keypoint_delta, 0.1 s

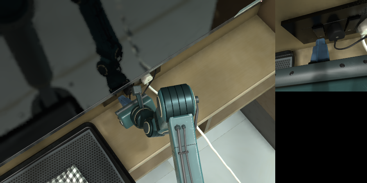R -69 1324 600, -45 60 66, 82 0 57, 0. Camera 2117, -1 90 43, 100 2 0

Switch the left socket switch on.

R520489484
